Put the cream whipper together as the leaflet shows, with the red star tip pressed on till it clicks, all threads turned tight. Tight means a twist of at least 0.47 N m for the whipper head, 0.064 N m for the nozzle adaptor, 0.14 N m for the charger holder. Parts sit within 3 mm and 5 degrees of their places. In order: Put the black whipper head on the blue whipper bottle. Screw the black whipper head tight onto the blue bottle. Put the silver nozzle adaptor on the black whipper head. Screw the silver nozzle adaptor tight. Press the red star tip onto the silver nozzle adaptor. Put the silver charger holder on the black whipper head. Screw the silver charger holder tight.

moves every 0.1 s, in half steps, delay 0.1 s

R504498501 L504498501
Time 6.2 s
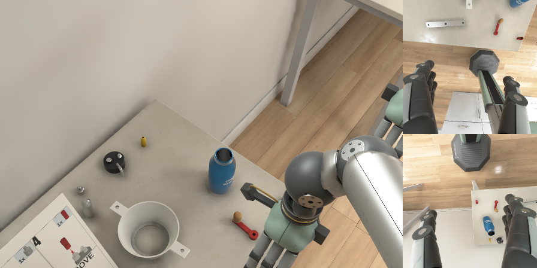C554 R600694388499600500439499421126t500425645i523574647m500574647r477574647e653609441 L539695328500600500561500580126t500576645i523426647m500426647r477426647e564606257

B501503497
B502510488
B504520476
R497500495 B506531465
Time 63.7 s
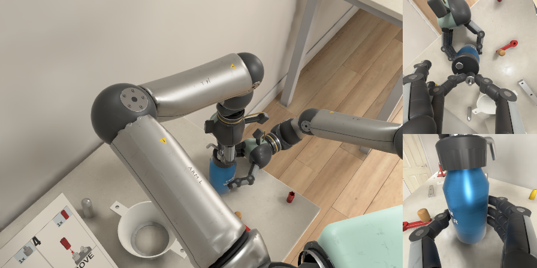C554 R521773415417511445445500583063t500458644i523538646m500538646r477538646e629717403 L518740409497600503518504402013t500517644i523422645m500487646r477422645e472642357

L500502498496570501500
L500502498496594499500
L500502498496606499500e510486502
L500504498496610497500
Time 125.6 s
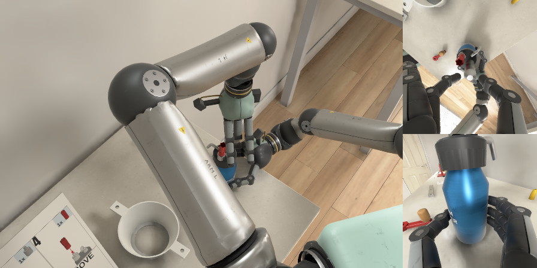C554 R521773415417511445445500583063t500457644i523537646m500538646r477538646e629717403 L522726415500600500473500596033t500526645i523401632m500475647r477401633e479631357

L500500498498390498500e506498503
L502496498500392500500e504500503
L501498496500390500500r500498498e504500503
L501500496498388500500
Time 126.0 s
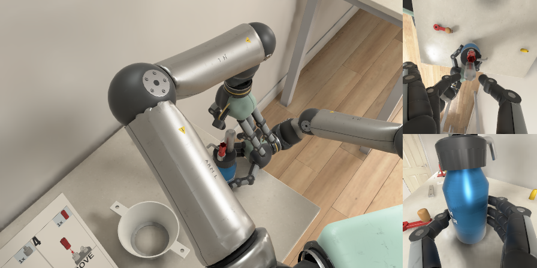C554 R521773415417511445445500583063t500457644i523537646m500538646r477538646e629717403 L522726415500600500411500546033t500526645i523401633m500475647r477402633e479632357

L500500498498396500500t500498500m500502500r500495496e499508506
L502506498500412500500t500495500m500506500
L502510498500434500500t500495500
L502510498500464500500t500495500m500506500e501512506
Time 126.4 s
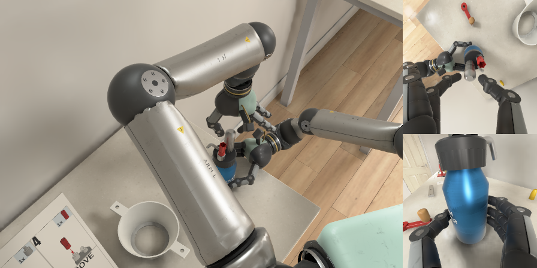C554 R521773415417511445445500583063t500457644i523537646m500538646r477538646e629717403 L522726415500600500404500472030t500525645i523401633m500477647r477401632e479633358

L500504498500488500500t500495500m500506500e504502503
Lt500499500m500506500
Lt500496499i500496497m500506498
Lt500490497i500499499m500515494r500502501
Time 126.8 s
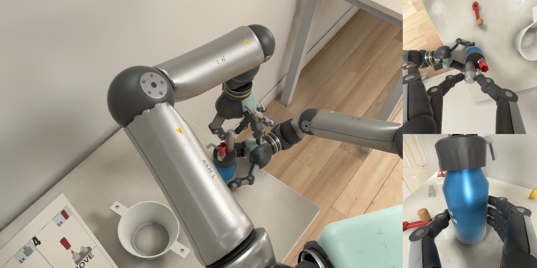C554 R521773415417511445445500583063t500457644i523537646m500538646r477538646e629717403 L522728415500600500410500457022t500521645i523401633m500482648r477399630e479634358

Lt500484493i500502502m500522489r500505504
Lt500483493i500506505m500523489r500507506
Lt500483493i500506505m500524489r500506504
Li500506505r500504503
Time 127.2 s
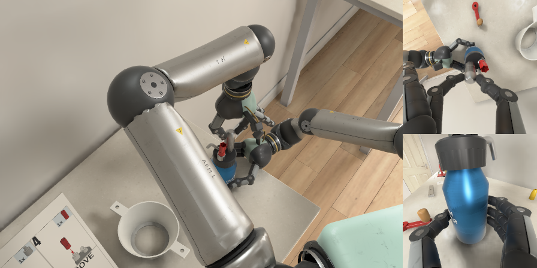C554 R521773415417511445445500583063t500457644i523537646m500538646r477538646e629717403 L522728415500600500410500457019t500520645i523402633m500483646r477405636e478634358

Li500506504r500503502
L502498498500502500500i500505503r500505503
L502500498500518500500i500504502r500503502
L502500498502538500500i500505503r500503502
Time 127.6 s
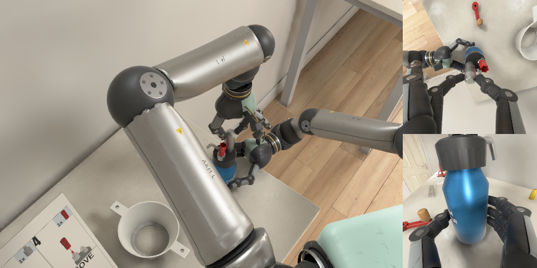C554 R521773415417511445445500583063t500457644i523537646m500538646r477538646e629717403 L522728415500600500409500458019t500520645i523410639m500483647r477411640e479634358

L503498496502568500500i500506504r500503502
L503498496500594500500i500506503r500502501e512482500
L502500498500606500500
L502500498502608500500
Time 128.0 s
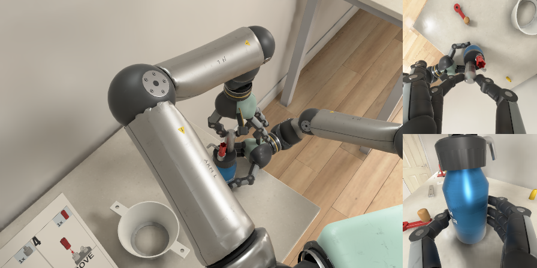C554 R521773415417511445445500584063t500457644i523537646m500538646r477538646e629717403 L522728415500600500400500504018t500520645i523416643m500483646r477414642e480632358

L501498496502608500500i500503501r500502501e517478497
L501498496502610500500i500504502
L502500498502610500500
L502500498500610502500r500502501
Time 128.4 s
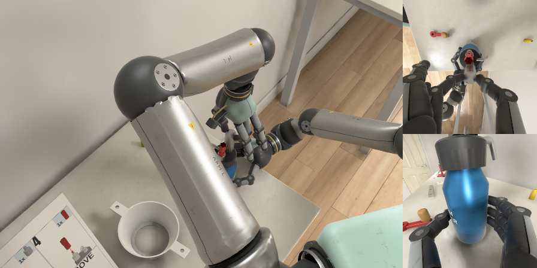C554 R521773415417511445445500583063t500457644i523537646m500538646r477538646e629717403 L522728415500600500435500576018t500520645i523420644m500483647r477415642e482627357

L500498498500608502500e512494504
L500498498502610500500
L500500498502608500500r500502501e498504502
L501498496502608500500
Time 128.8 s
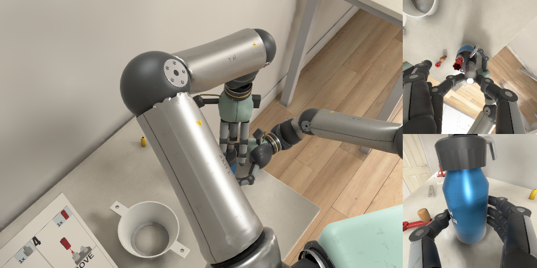C554 R521773415417511445445500584063t500457644i523537646m500538646r477538646e629717403 L522728415500600500522500598019t500520645i523422645m500483646r477417643e484624356

L500498498500608500500e499506504
L502500498500610500500
L502500498502610500500e501506504
L502498498502610500500
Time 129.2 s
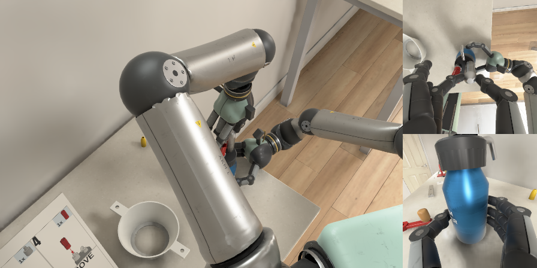C554 R521773415417511445445500584063t500457644i523537646m500538646r477538646e629717403 L522728415500600499580500559019t500520645i523422645m500483646r477418644e484624356

L500498498500608500500e499506504
L502498498500610500500
L502498498502604500500
L502498498502594500500t500488496m500519493r500501500
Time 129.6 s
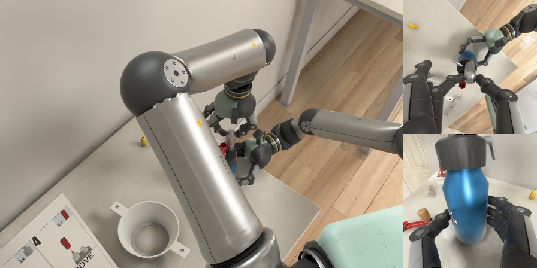C554 R521773415417511445445500584063t500457644i523537646m500538646r477538646e629717403 L522728415500600500598500482019t500520645i523422645m500483646r477418644e485624356

L503498496500566500500t500496499m500507498
L500498498500532500500t500501500m500499500r500499500
L500492498500500498500r500499500
L503488496500470498500t500501500
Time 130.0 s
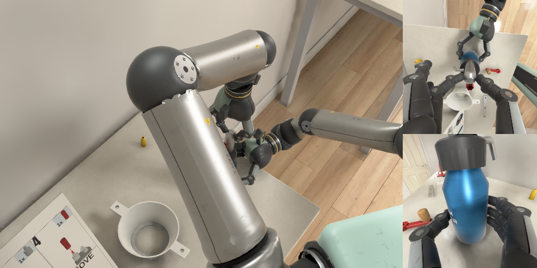C554 R521773415417511445445500584063t500457644i523537646m500538646r477538646e629717403 L522728415500600500577500437021t500521645i523422645m500482647r477419644e487621356

L503488496500436500500t500501500m500500499
L501492496498410500500t500503500m500498500
L500496498498396500500t500505500i500492496m500494500r500493496
L500498498500392500500t500504500i500486492r500489493
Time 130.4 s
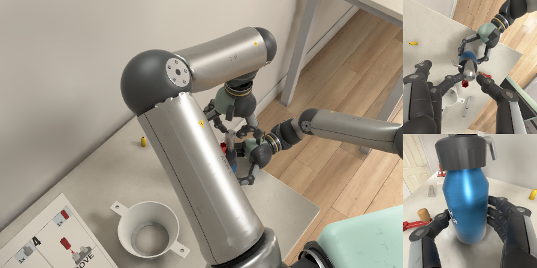C554 R521773415417511445445500584063t500457644i523537646m500538646r477538646e629717403 L522726415500600500597500475024t500522645i523422645m500480647r477418644e484623355

L500498498500392500500i500483489m500496500r500488493
L500498498500392500500i500487491m500499500r500489492
L500498498498390500500i500489492r500490492e494520509
L500498498498390500500i500492494r500492493
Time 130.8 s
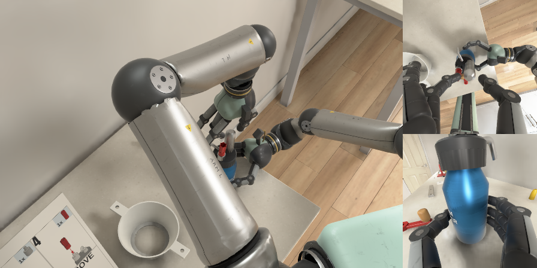C554 R521773415417511445445500583063t500457644i523537646m500538646r477538646e629717403 L522726415500600500585500553033t500526645i523407636m500475647r477406636e481629357

L502500498500390500500r500494495
L502500498500390500500i500497497e501508506
L501500496498390500500e505498505
L501496496498392500500e503502505
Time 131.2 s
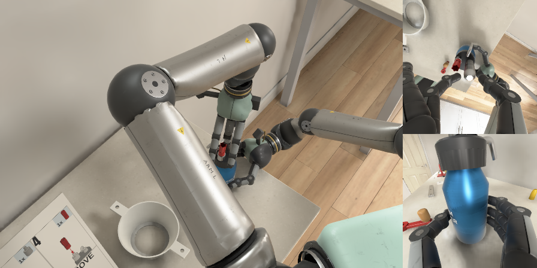C554 R521773415417511445445500583063t500457644i523537646m500538646r477538646e629717403 L522726415500600500517500598033t500526645i523399630m500475647r477398629e479632357

L500498498500390500500e505500505
L500498498500390500500
L502498498500392500500e503504505
L500500498498390500500e506500503
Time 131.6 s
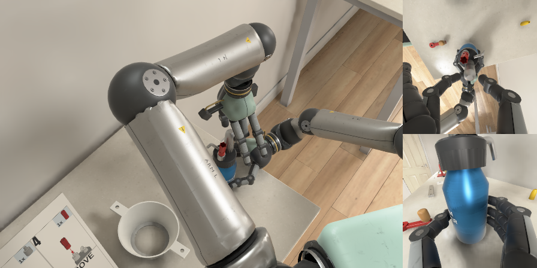C554 R521773415417511445445500583063t500457644i523537646m500538646r477538646e629717403 L522726415500600500441500580033t500526645i523398629m500475647r477397629e479632358

L502498498498392500500e503502505
L503502496500396500500i500500501e503502505
L501508496500414500500
L500510498500440500500i500500501e501512506
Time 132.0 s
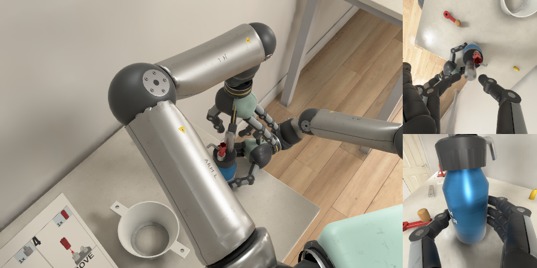C554 R521773415417511445445500583063t500457644i523537646m500538646r477538646e629717403 L522726415500600500401500512033t500526645i523397629m500475647r477397629e479632358

L500508498500468500500
L502502498500490500500
Li500499499
Li500498498
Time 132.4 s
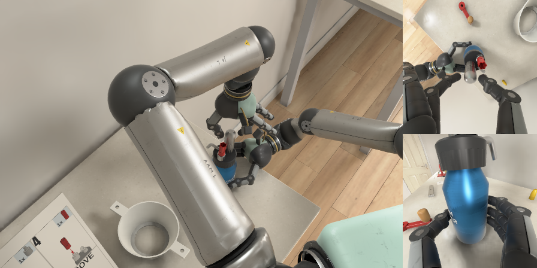C554 R521773415417511445445500583063t500457644i523537646m500538646r477538646e629717403 L522728415500600500401500483033t500526645i523399631m500475647r477397629e479633358

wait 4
Lt500498500i500498498m500503500
L501500496t500495500m500506500
Lt500495500
Lt500495500m500506500
L502498498t500495500m500506500
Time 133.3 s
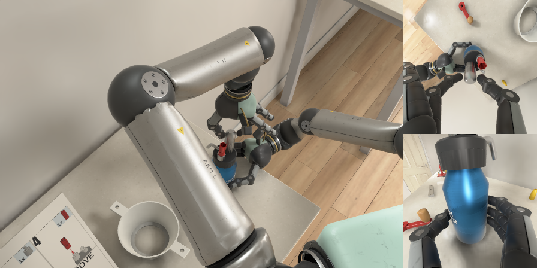C554 R521773415417511445445500583063t500457644i523537646m500538646r477538646e629717403 L522728415500600500401500483025t500523645i523400631m500480647r477397629e479633358

Lt500500499m500503500
Lt500489496i500499499m500518493r500503502
Lt500477490i500502501m500533482r500505505
L500498498500504500500t500469484i500505504m500543471r500506505
L501498496500522500500i500506505m500541472r500506505
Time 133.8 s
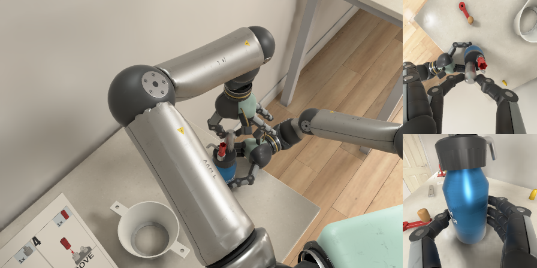C554 R521773415417511445445500583063t500457644i523537646m500538646r477538646e629717403 L522728415500600500401500483019t500520645i523402633m500484647r477400631e479633358

L503498496500546500500t500469484i500505503m500542472r500506505
L502498498502576500500i500503502r500507505
L502498498502598500500i500502502r500507505e514478498
L503498496502608500500i500506503
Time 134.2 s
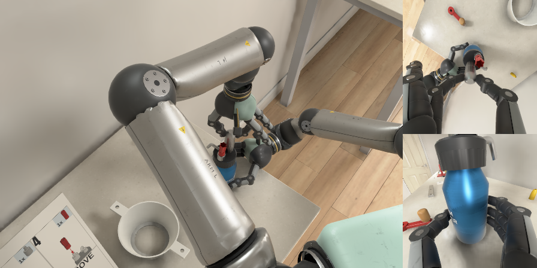C554 R521773415417511445445500584063t500457644i523537646m500538646r477538646e629717403 L522728415500600500404500527018t500519644i523409639m500484646r477408638e480631358

L503498496500610500500i500504502r500505503
L500498498500610502500i500501500
L500498498502610500500e520476499
L501498496502612500500r500503502e512486500
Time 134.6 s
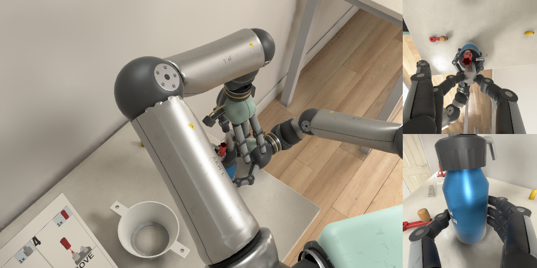C554 R521773415417511445445500584063t500457644i523537646m500538646r477538646e629717403 L522729415500600499444501583018t500519644i523417644m500484646r477413641e482627357

L501498496502608500500
L500498498502610500500e506500503
L502500498502610500500e501506504
L502500498502608500500r500500499
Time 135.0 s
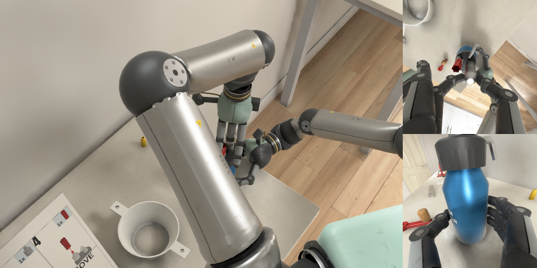C554 R521773415417511445445500584063t500457644i523537646m500538646r477538646e629717403 L522729415500600500524500597018t500519644i523417644m500484646r477416643e484624356

L500500498502610500500e501506504
L502500498500610500500r500501500e499508506
L502500498500608500500r500504502e497510506
L500500498502594500500
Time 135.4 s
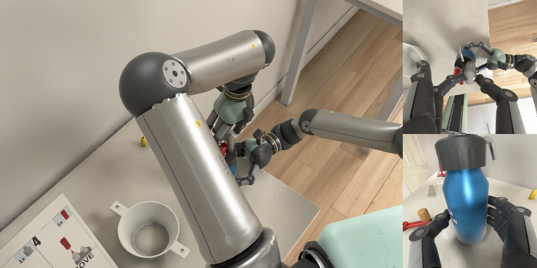C554 R521773415417511445445500584063t500457644i523537646m500538646r477538646e629717403 L522729415500600500592500539018t500519644i523417644m500484646r477417643e484625357

L501500496502578500500e500504502
L503500496500564500500e497510506
L502500498500550500500t500470485r500502501
L500500498500532498500
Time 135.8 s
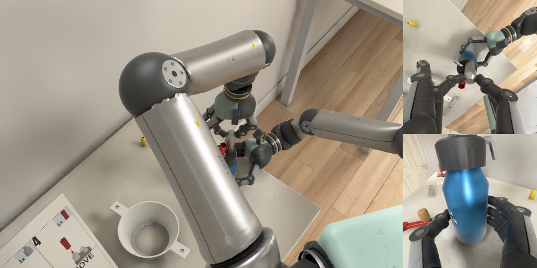C554 R521773415417511446445500584063t500457644i523537646m500538646r477538646e630717403 L522729415499600500599500486018t500519644i523417644m500484646r477420645e484625357

L501498496500516498500
hold
hold
L502500498500502500500
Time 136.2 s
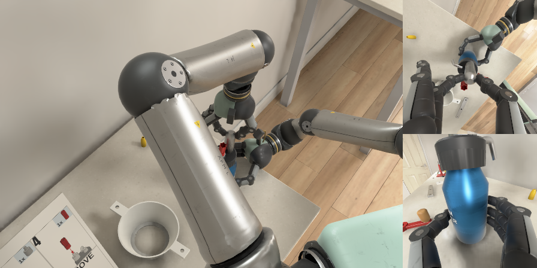C554 R521773415417511446446500584063t500457644i523537646m500538646r477538646e630717403 L522729415500600500597500475018t500519644i523417644m500484646r477422645e484625356

hold
Lt500477489i500495497m500534481
Lt500492497i500498499m500513495
Lt500501500i500501500m500500501
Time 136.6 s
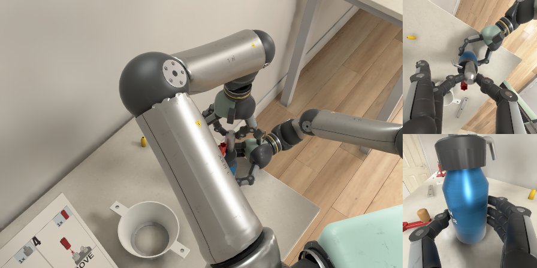C554 R521773415416511446446500584063t500457644i523537646m500538646r477538646e630717403 L522729415500600500597500475018t500519644i523416643m500483646r477422645e484625357

Li500501501m500501500
L501500496t500501500m500501500
Lt500501500i500502502m500500499
Lt500503500i500497498m500497499r500496498
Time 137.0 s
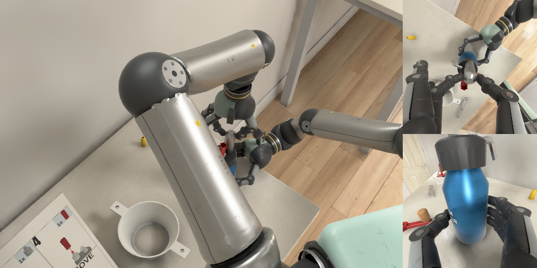C554 R521773415417511445445500584063t500457644i523537646m500538646r477538646e629717403 L522729415500600500597500475022t500521645i523416643m500481647r477422645e484625356

Lt500506500i500491494m500494499r500489494
Lt500506500i500490493m500494499r500486492
Lt500503500i500485489m500496500r500486492
Li500489492m500499500r500487491
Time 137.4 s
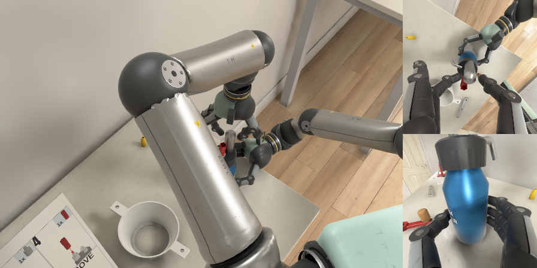C554 R521773415417511445445500584063t500457644i523537646m500538646r477538646e629717403 L522729415500600500597500474033t500526645i523412641m500476646r477411639e484625356

Lr500490492
Rt500527495i500487499m500487499r500486498 L500494498r500493494
Rt500509499i500495500m500495500r500495500 L500486498i500496497
Rt500499500i500501500m500501500r500501500 L502474498t500503500i500496497m500497500r500496496
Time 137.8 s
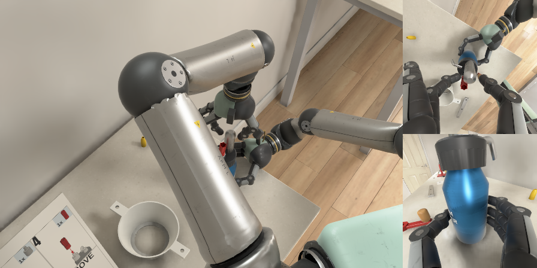C554 R521773415417511445445500584064t500457644i523538647m500538647r477538647e629717403 L522728415500600500597500475034t500527645i523403635m500475646r477401632e484625356

L503454496t500506500i500496497m500494500
Rr500501500 L501438496t500509500i500496496m500491500
Rt500499500i500501500m500501500 L500438498t500511500i500496496m500489500r500498498
Rt500498500i500503500m500503500r500503500 L500446498
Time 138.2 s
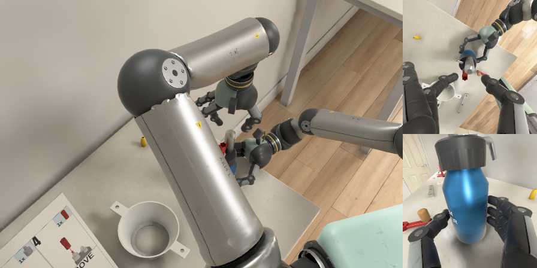C554 R521773415417511445445500583067t500455644i523539646m500540646r477540647e629717403 L522718415500600500597500475046t500533645i523400632m500468646r477401632e484621353

Rt500494500i500509500m500508500r500508500 L502464498
R502498498t500491500i500511500m500511500r500511500 L502482498
R508498501t500490500i500512500m500512500r500512500 L502492498r500497498
R515496507t500491501i500510500m500510500r500509500
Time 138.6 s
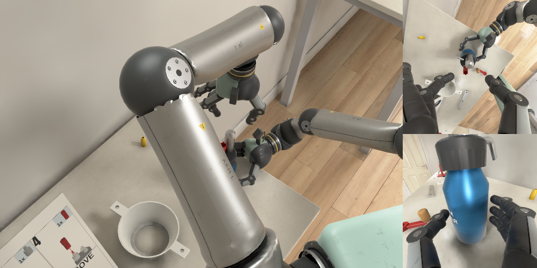C554 R522773415417511445445500583082t500449644i523548647m500548647r477549647e629717403 L522712415500600500597500475059t500539645i523398629m500462646r477402633e485617351

R528492515i500506500m500506500 Lr500496496
R539490523t500497500
R548486528
R554482531
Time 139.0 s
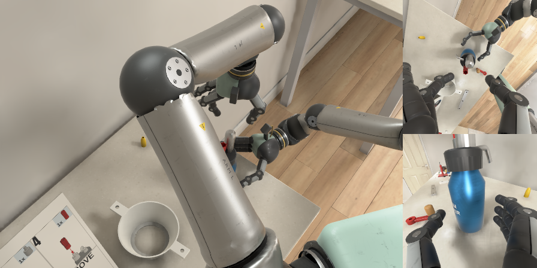C554 R529771420417511445445500584095t500443645i523556647m500556647r477555647e634715405 L522711415500600500597500475059t500539645i523397629m500462646r477398629e486617351

R550474531
R542470525
R532474517
R521480510
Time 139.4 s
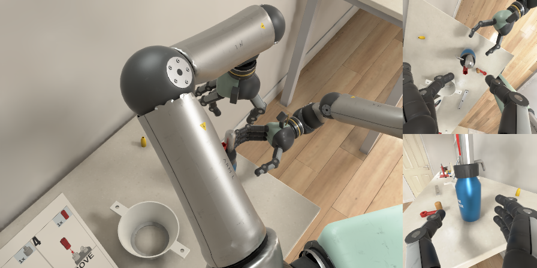C554 R538766426417511445445500584096t500442645i523556647m500556647r477555647e639712407 L522711415500600500597500475059t500539645i523397629m500462646r477397629e486617351

R510488502
hold
R500498498
hold
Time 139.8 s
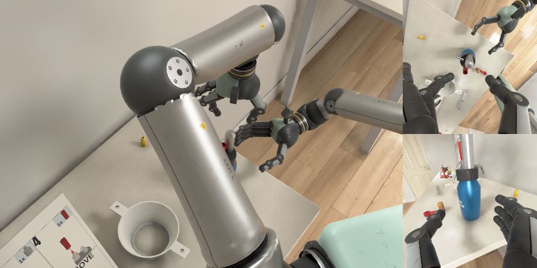C554 R540765427417511445445500583096t500442645i523556647m500556647r477555647e642710408 L522711415500600500597500475059t500539645i523397629m500462646r477397629e486617351

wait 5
R499498496
hold
hold
hold
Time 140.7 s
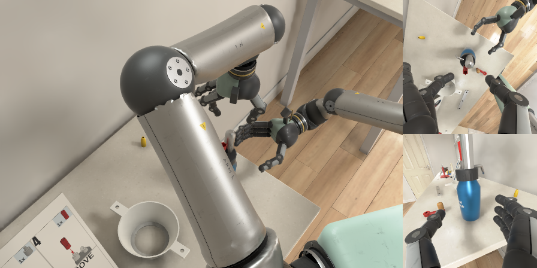C554 R540765427417511445445500583096t500442645i523556647m500556647r477555647e641710408 L522711415500600500597500475059t500539645i523397629m500462646r477397629e486617351

hold
hold
hold
hold
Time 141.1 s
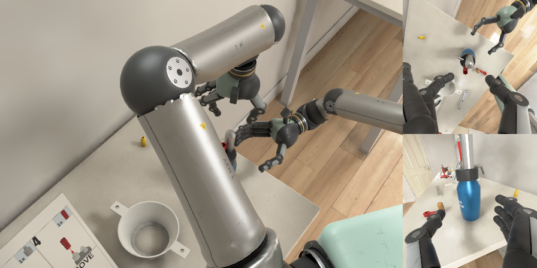C554 R540765427417511445445500583096t500442645i523556647m500556647r477555647e641710408 L522711415500600500597500475059t500539645i523397629m500462646r477397629e486617351

hold
hold
hold
hold
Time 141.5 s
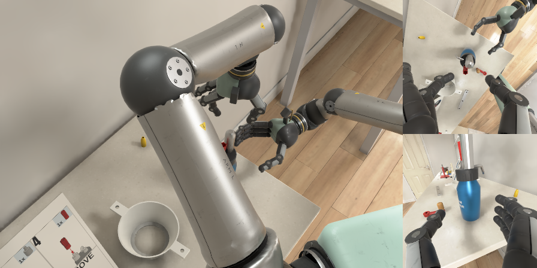C554 R540765427417511445445500583096t500442645i523556647m500556647r477555647e641710408 L522711415500600500597500475059t500539645i523397629m500462646r477397629e486617351

done
